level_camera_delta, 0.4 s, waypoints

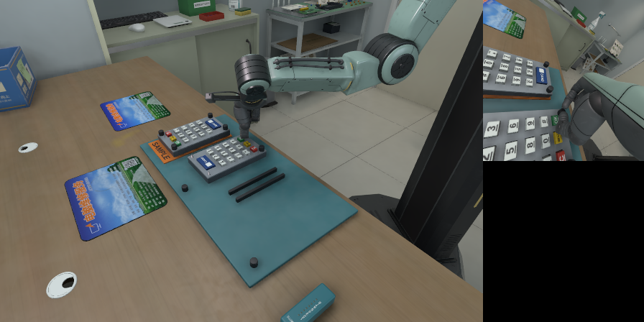R -5 481 740, -1 100 0, -1 0 100, 1, tips 21 41 129, 24 69 131, 8 54 76, -13 52 68. Base. Camera 522, -2 62 78, 100 2 0

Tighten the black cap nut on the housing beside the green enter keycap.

R498502501500434499503t500497500i500503500m500499501r500500500 B500500499
